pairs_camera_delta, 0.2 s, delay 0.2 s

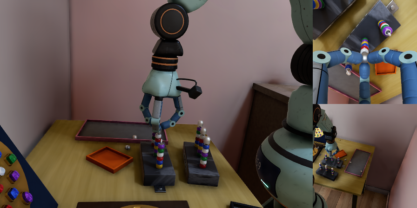R 5 62 569, -8 95 30, -94 2 -34, 9, tips 0 -13 133, 11 7 133, -11 6 133. Base. Camera 1150, 9 -95 -29

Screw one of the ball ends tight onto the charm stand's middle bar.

position x=+0 y=+1 z=+1 rotation rx=-4.2 ry=+46.2 rz=+14.0 grip=-9 thumb thumb_x=+0 thumb_y=+6 thumb_z=-4 index index_x=-8 index_y=-4 index_z=-6 middle middle_x=+7 middle_y=-3 middle_z=-5 | base forward=+0 left=+0 turn_left=+0.0
